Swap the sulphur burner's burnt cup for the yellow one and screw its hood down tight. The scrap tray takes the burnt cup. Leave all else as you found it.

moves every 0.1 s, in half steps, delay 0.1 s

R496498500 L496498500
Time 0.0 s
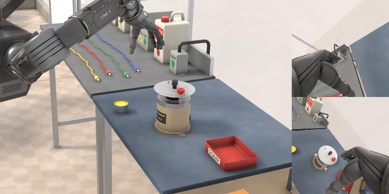C525 R500624616499600500577500564080t513490603i518589604m503590605r489590602l476588586e438603546 L488625710500600500423500436081t513510603i518411604m503410605r489410602l476412586e395585712

B501496495
B503486481
B505473463
B506461448
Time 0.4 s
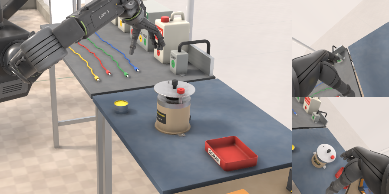C525 R501624610500600500579500561080t513490603i518589604m503590605r489590602l476588586e437603542 L492625705500600499420500439081t513510603i518411604m503410605r489410602l476412586e399585710

B507454439
B508452437
B507455441
B506463451
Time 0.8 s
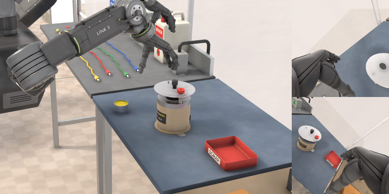C525 R511625564499600501590501544080t513490603i518589604m503590605r489590602l476588586e432603512 L521626659499600500410500456081t513510603i518411604m503410605r489410602l476412586e430585684

B504476466
R491494511 B502490485
hold
hold
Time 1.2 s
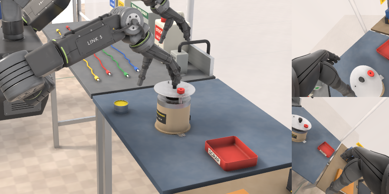C525 R510624552499600501592500538080t513490603i518589604m503590605r489590602l476588586e429603504 L526625646500600500407500462081t513510603i518411604m503410605r489410602l476412586e437585676

hold
hold
hold
hold
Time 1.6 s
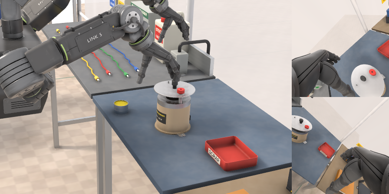C525 R510625552499600501592500538080t513490603i518589604m503590605r489590602l476588586e429603504 L526626646500600500407500462081t513510603i518411604m503410605r489410602l476412586e437585675

L496498506
hold
hold
hold
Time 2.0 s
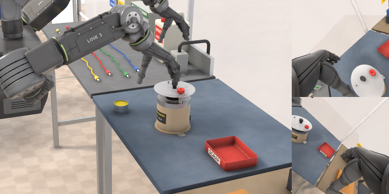C525 R510624553499600500592500538080t513490603i518589604m503590605r489590602l476588586e429603504 L526625647500600500408500462081t513510603i518411604m503410605r489410602l476412586e437585676

hold
hold
hold
hold
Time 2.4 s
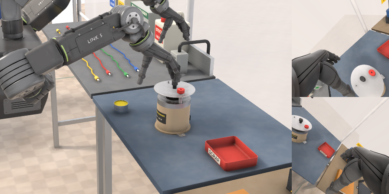C525 R510624553499600501592500538080t513490603i518589604m503590605r489590602l476588586e429603504 L526626646500600500407500462081t513510603i518411604m503410605r489410602l476412586e437585676

Ri499500500m500490501r500495501l500499500
Ri497500500m500463490r500472498l501485506
Ri496500500m501450470r501448478l504459500
Ri496500500m502461461r502452460l506447479
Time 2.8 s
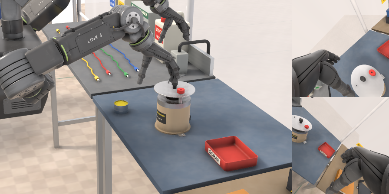C525 R510624553499600501592500538070t513490603i515589604m503555597r490562600l477572591e429603504 L526625646500600500407500462081t513510603i518411604m503410605r489410602l476412586e437585675

Rm502481469r501472457l504461462
Rr501492475l502484466
Rm500498494r501499489
Rm500500496
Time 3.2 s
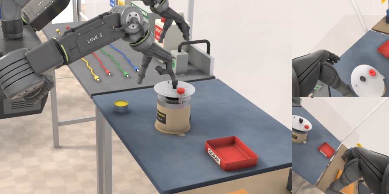C525 R510624553499600501592500538060t513489603i513588604m505537566r492533559l482533554e429603504 L526625647500600500407500462081t513510603i518411604m503410605r489410602l476412586e437585676

Rm500500497r500500497l500500496
Li499500500m500510501r500506501l500501500
Rl500500498 Li497500500m500537490r500528499l501515506
Li496500500m501550470r501552479l504541500
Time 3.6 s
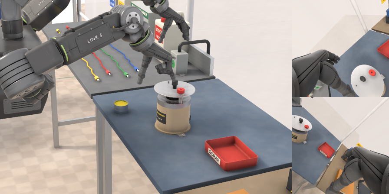C525 R510624553499600501592500538060t513489603i513588604m505537563r492533556l482533550e429603504 L526625647500600500407500462081t513510603i517411604m503423605r489418603l477415587e437585675

Li496500500m502539461r502549457l506553479
Lm502519469r501529458l504539462
Lr500507474l502516466
Lm500502494r500500490
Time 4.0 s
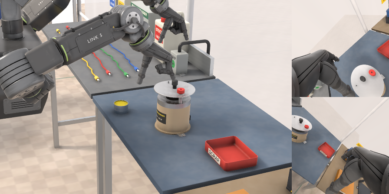C525 R510624553499600501592500538060t513489603i513588604m505537563r492533556l482533550e429603504 L526625647500600500407500462061t513511603i513412604m505463567r491467560l482468557e437585675

Lm500500496r500500496l500500494
Lm500500497r500499497l501500496
R498502498502502500500 Lr501500499l501500498
R501508492506504500500 Ll501500498
